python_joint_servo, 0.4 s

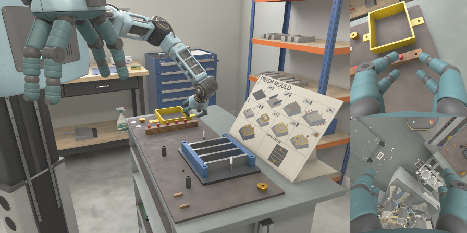R joints -43 133 60 104 -59 90 138, 429 -195 456, 0 0 -100, 0 100 0, 112, tips 19 -66 131, 19 66 131, -19 66 131, -19 -66 131. L joints 59 78 -102 88 -120 88 52, 246 600 106, -48 51 -71, 83 54 -17, 32, tips 18 24 131, 19 -24 131, -19 -24 131, -19 23 131. Torso joints 890. Base. Camera 709 -457 539, -44 82 -37, 89 46 -3
right.servo_j([-0.753, 2.313, 1.041, 1.815, -1.027, 1.563, 2.413])
right.gripper.move(0.112)
right.move_thumb(0.019, -0.066, 0.131)
right.move_index(0.019, 0.066, 0.131)
right.move_middle(-0.019, 0.066, 0.131)
right.move_ring(-0.019, -0.066, 0.131)
left.servo_j([1.027, 1.366, -1.775, 1.540, -2.091, 1.536, 0.901])
left.gripper.move(0.032)
left.move_thumb(0.018, 0.024, 0.131)
left.move_index(0.019, -0.024, 0.131)
left.move_middle(-0.019, -0.024, 0.131)
left.move_ring(-0.019, 0.023, 0.131)
torso.move(0.890)
base.move(0.000, 0.000, 0.000)

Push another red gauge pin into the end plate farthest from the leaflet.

right.servo_j([-0.754, 2.314, 1.041, 1.814, -1.028, 1.563, 2.412])
left.servo_j([0.924, 1.333, -1.822, 1.479, -2.141, 1.574, 1.231])
left.gripper.move(0.033)
left.move_ring(-0.019, 0.024, 0.131)
